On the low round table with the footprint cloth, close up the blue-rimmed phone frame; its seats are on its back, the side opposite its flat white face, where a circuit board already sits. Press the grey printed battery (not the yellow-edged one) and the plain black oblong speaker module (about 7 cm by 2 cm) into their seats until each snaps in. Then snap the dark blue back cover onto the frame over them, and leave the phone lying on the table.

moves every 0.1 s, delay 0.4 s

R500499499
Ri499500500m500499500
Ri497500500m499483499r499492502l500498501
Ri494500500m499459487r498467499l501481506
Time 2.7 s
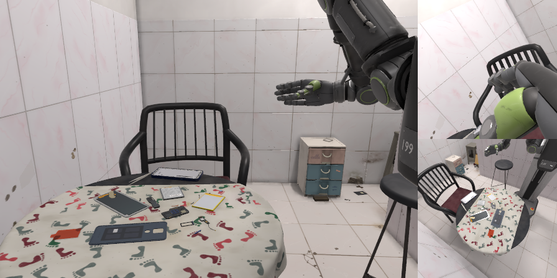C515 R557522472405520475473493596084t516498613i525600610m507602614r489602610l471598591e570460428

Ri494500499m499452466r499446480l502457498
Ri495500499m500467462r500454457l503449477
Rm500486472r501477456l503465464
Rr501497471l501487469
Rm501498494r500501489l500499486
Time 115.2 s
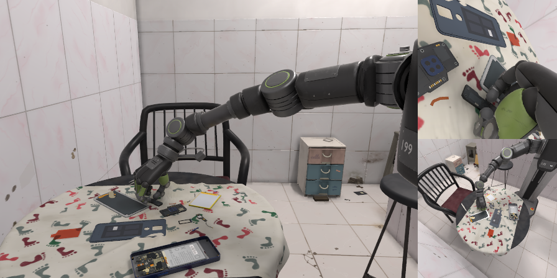C515 R458594442490599510427500432005t519535597i522562596m506550571r488546563l474544558e545519434

Rr500500498
Rt500502500m500500498
Rt500502500i500499499r500501499l500501499
Rt500502500i500499499r500501499
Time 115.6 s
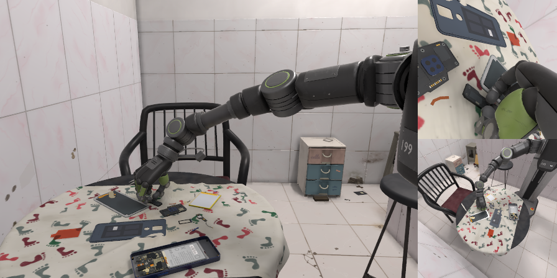C515 R458594442490599510427500432000t519538596i522559595m506550567r488546560l474544555e545519434

R500498499t501505498i501497498
R500496499t501509495i501493496
R501494499t501508496i501494497
R501495499501498500500t500500499i499501500m500500502r500500502l500500501
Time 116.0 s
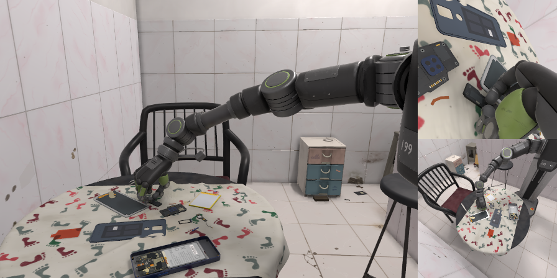C515 R458594442490599510427500432000t519540596i522557595m506550565r488547559l474545554e545519434

R501496499502496500500t500492503i498510503m500500505r500499504l500499502
R501498498502495499500t500487504i498514503m500500506l500499503
R501498498502495499500r500500504l500499504
R502498498502495499500r500500502
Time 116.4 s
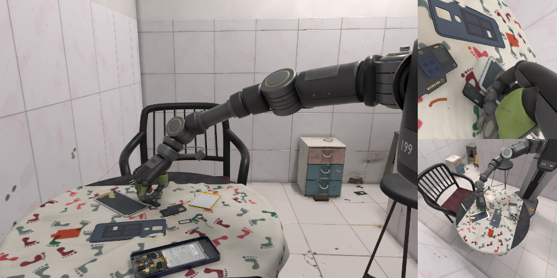C515 R458593442490599510427500431000t519543595i523556594m506550565r488547559l474545554e545518435

R501498498502496500500t499497499
Rt500499499
hold
hold
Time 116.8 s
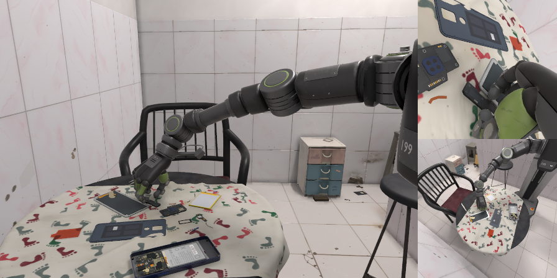C515 R458592442491599512432503426012t519531598i521569597m506550571r488546563l474544558e544518433

R501500498
R500501497
R500502497
R500503498
R501502499
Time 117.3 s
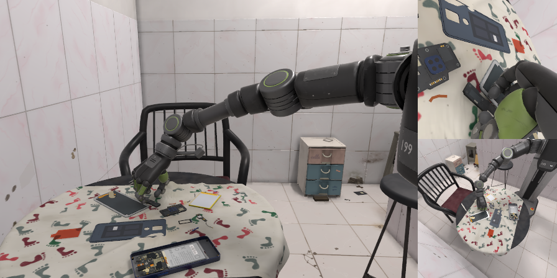C515 R458592442490599513434503425013t519530597i521570597m506550571r488546563l474544558e544518433

R501501500
R502501501
hold
R503500501
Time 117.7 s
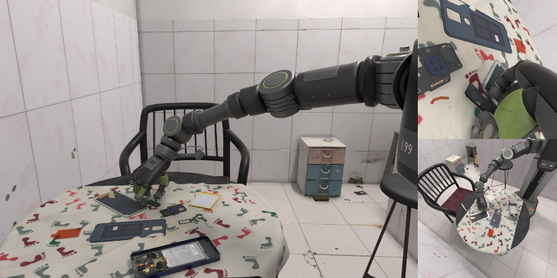C515 R458594441490599513434503425013t519530597i521570597m506550571r488546563l474544558e543519432

R503501502
hold
hold
hold
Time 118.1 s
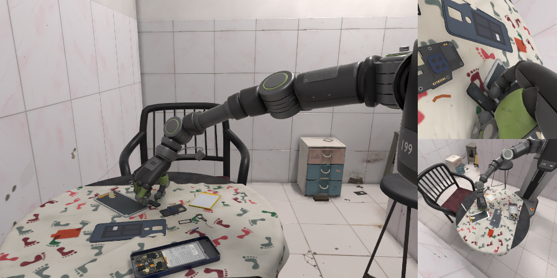C515 R458594442490599513434503425013t519530597i521570597m506550571r488546563l474544558e543519432

R500500498t500503500i500498500
R500501498t500505500i500496500
hold
Ri501496500
Rt500502500i501496500
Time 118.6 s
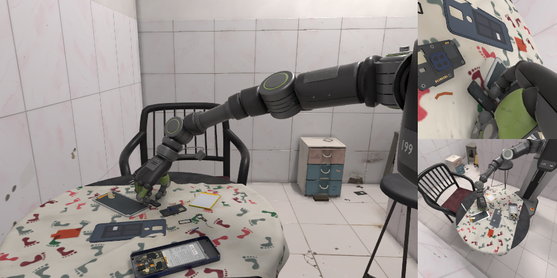C515 R458594442490599513434503425013t519530597i521570597m506550571r488546563l474544558e543519432

Ri501496500
Rt500498499i500499500
Rt500502498i500497499m500500498r500500499l500500499
Rt500503497i500496498m500499497r500500497l501500498
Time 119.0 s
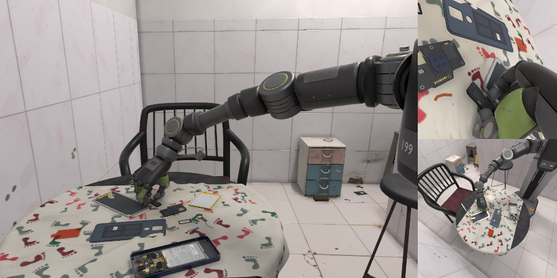C515 R458594442490599513434503425007t519535598i521565597m506550571r488546563l474544558e543519432

hold
Rt501504498m500500497l501500498
Rm500500497r500500498l500500498
Rr500500498l500500498
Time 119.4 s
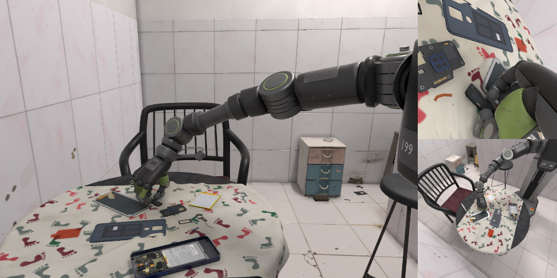C515 R458594442490599513434503425007t518534597i521564597m506550570r488546563l474544558e543519432

Rm500500497r500500498l500500498
hold
Rm500500498r500500498l500500498
R501500500
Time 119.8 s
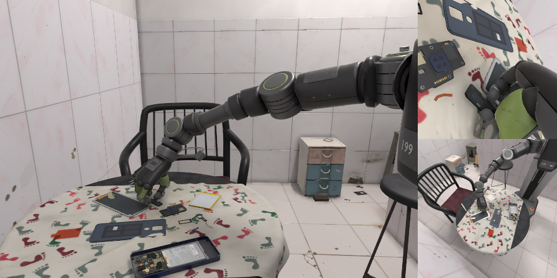C515 R458594442490599513434503425007t518534597i521564596m506549566r488546560l475544555e543519432

R501499500
Rm500501499r500501499l500501499
R500498499
hold
R500497499
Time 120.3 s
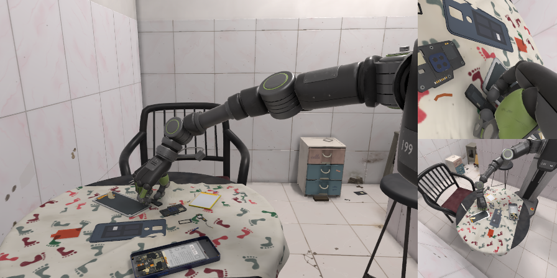C515 R458594442490599513434503425006t518534597i521564596m506549564r488546557l475544553e543519432

R501497499i500497499
R501497499t500502499i500498500m500500501l500500501
R501497499m500500502r500500501
R500496500l500500502
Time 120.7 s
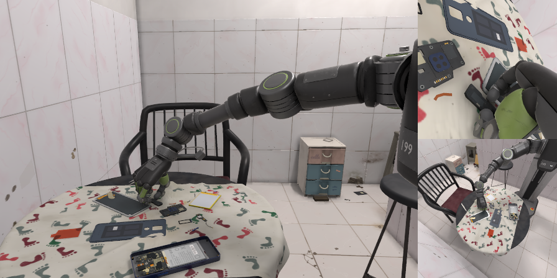C515 R458594442490599513434503425007t518534597i521564596m506550563r488547557l475545552e543519432

R501495500t500503499r500500502
R501494499
R501493499
R501493499
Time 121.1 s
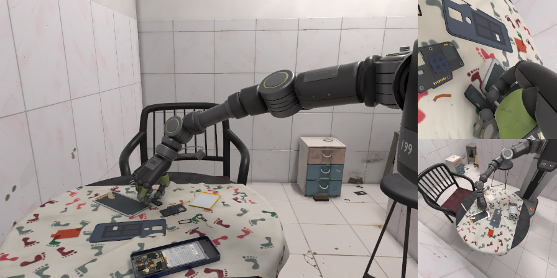C515 R458593442490599513434503425007t518534597i521564597m506550564r488547557l474545553e544518433

R501493499
R501493499
hold
R501497500
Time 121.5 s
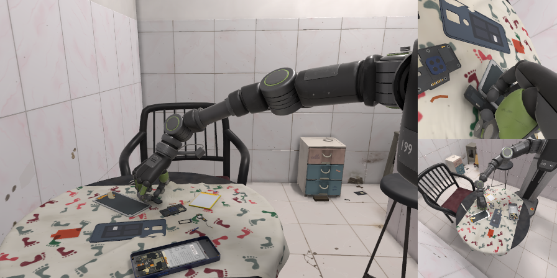C515 R458592442490599513434503425007t518534597i521564597m506550565r488547559l474545554e544517434

R500498499
R500498499
hold
hold
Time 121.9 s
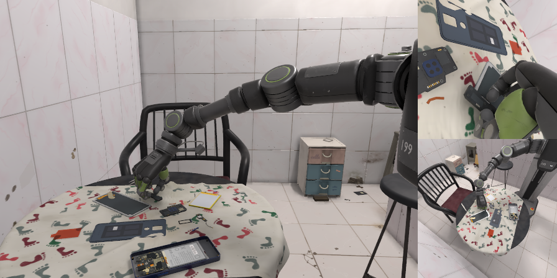C515 R458590442490599513434503425007t518534597i521564597m506550565r488547559l474545554e545516435

R507488494496503504500
R513478488492506507500
R520474479491507510500
R524479470495506510500
R526484463498506510500
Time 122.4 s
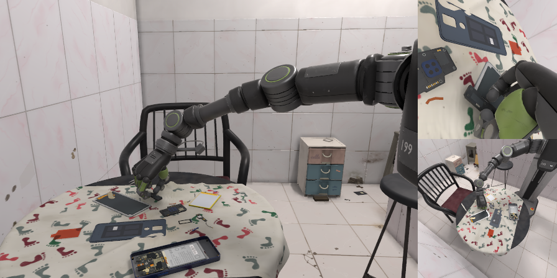C515 R458589442490599513434503425007t518534597i521564597m506550565r488547559l474545554e546514437

R526486461499506509500
R525489462499506508500i501497498m500500501e530488511
R522491462499505506500t501504498i501496498
R519494463498505503500m500500499r500500499l500500499
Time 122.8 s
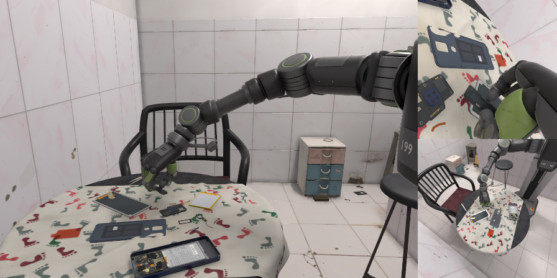C515 R465581433478597506428488432007t518534597i521564597m506550565r488547559l474545554e563506449

R518495468498504500500t501505498r500500498
R519497474499505497500m500500498
R521500474499508493500l500500499
R522504470498510489500m500500499
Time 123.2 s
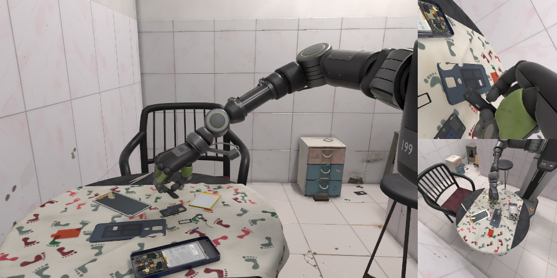C515 R474577419469595507424479438007t518534598i522563597m506550565r488547559l474545554e569497451

R522507466497511484500
R523509464497511482500
R523511464497510480500
R522511465496510481500
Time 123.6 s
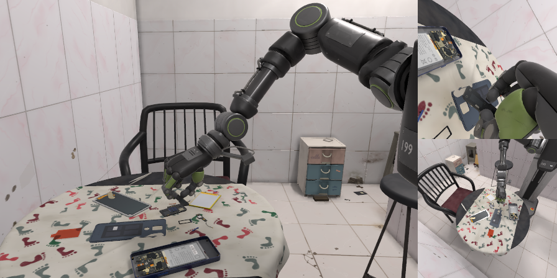C515 R482576408474596507418482445007t518534598i522563597m506550563r488547557l474545553e557474434

R519512469496509483500
R516515475497507486500
R510519485498504492500
R504521493i500497499
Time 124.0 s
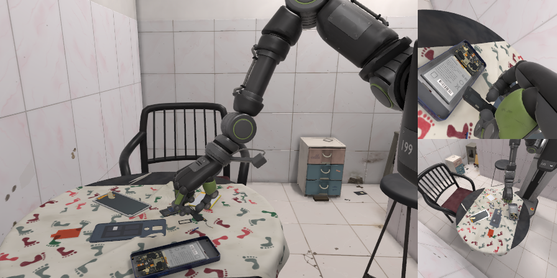C515 R491580395499600505409501458007t518534598i522563597m506550563r488547557l474545552e550468417

R500515499t501503498i500498499m500500501
R500506500r500500501l500500501
Rm500500502
R501499499501500500500
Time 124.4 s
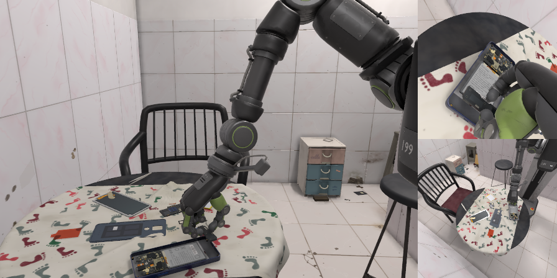C515 R497587387516599501407515466007t518534598i522563597m506550563r488547557l474545552e544470411

hold
hold
hold
hold
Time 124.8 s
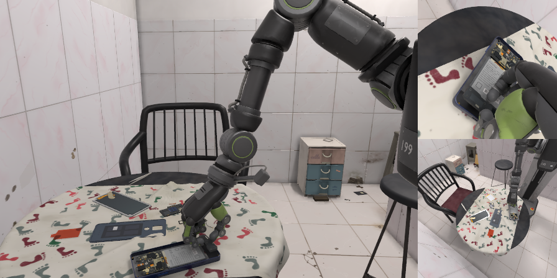C515 R497590387515599500407515466007t518534598i521563597m506550564r488547558l474545553e543471411

hold
R499500499
hold
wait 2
R500501500498500498500
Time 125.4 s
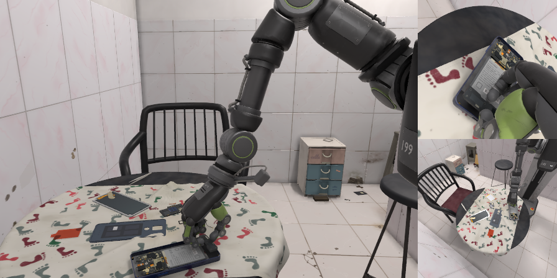C515 R497590387516599501407515466007t518534598i521563597m506550565r488547558l474545553e543471410

R500502500497500496500
R500504501497499495500
R500503500498499496500
R500503500
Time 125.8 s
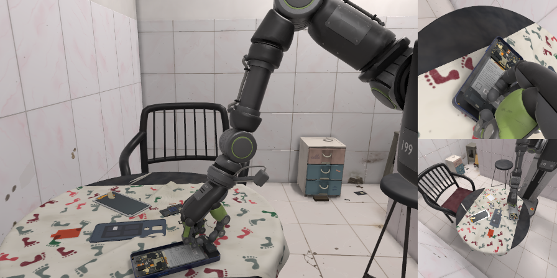C515 R497590386516599501407515466007t518534598i521563597m506550565r488547558l474545553e543472411

R500502499
R500501499
hold
hold
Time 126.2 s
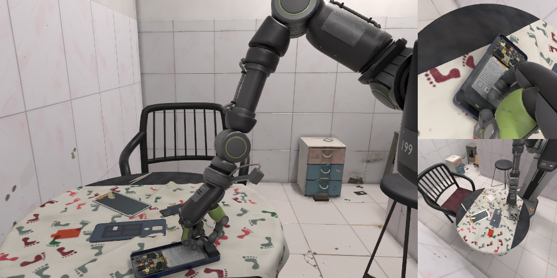C515 R497592387521598498408519465007t518534598i521563597m506550565r488547558l474545553e543475416

Rt501502499i500499500
Rt501500500i500499500
Rt500499500i500501500
R500500499t500498500i500502500
